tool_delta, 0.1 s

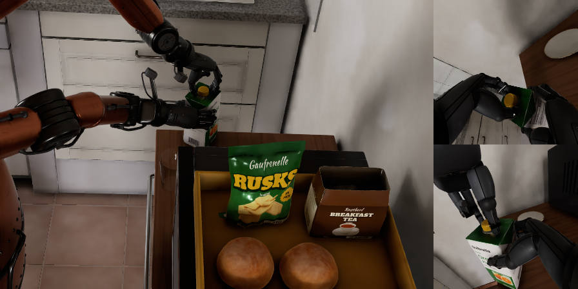R 49 1010 1210, 43 42 80, 88 2 -48, 59, tips 13 5 105, 19 76 106, 4 76 105, -10 77 102. L 57 960 1219, 7 100 2, -88 7 -47, 34, tips 12 -15 105, 20 -62 106, 5 -62 105, -8 -34 54. Camera 2019, 6 68 73, 100 -9 0

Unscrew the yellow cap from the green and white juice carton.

R495500501500499501485t502545487i498473497m499486498r499494499 L500500504500500500502t500501500i500499500m500500500r500500501
